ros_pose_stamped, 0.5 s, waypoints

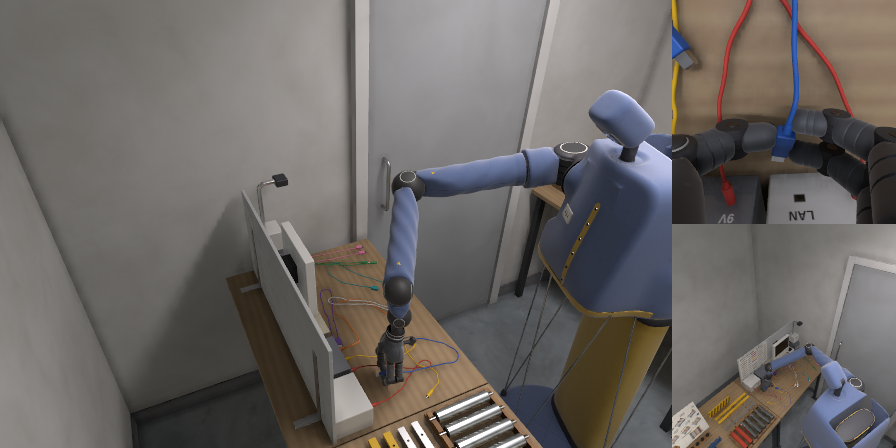R 771 150 43, 15 6 -99, -23 97 3, 7, tips 0 -16 158, 15 13 159, -15 14 160. Base. Camera 973 1208 1389, -4 -83 -56, -100 7 -3
pose: {position: {x: 0.7706, y: 0.1496, z: 0.0429}, orientation: {x: -0.113, y: 0.990, z: 0.022, w: 0.080}}
gripper: {position: 0.0074}
thumb: {thumb_x: 0.0000, thumb_y: -0.0164, thumb_z: 0.1578}
index: {index_x: 0.0152, index_y: 0.0126, index_z: 0.1590}
middle: {middle_x: -0.0152, middle_y: 0.0143, middle_z: 0.1599}
base: {forward: 0.0000, left: 0.0000, turn_left: 0.000}

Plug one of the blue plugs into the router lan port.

pose: {position: {x: 0.7921, y: 0.1784, z: 0.0561}, orientation: {x: -0.253, y: 0.950, z: 0.035, w: 0.181}}
gripper: {position: 0.0000}
thumb: {thumb_x: 0.0000, thumb_y: -0.0014, thumb_z: 0.1488}
index: {index_x: 0.0152, index_y: 0.0007, index_z: 0.1530}
middle: {middle_x: -0.0152, middle_y: 0.0012, middle_z: 0.1528}
base: {forward: -0.0005, left: 0.0004, turn_left: -0.001}
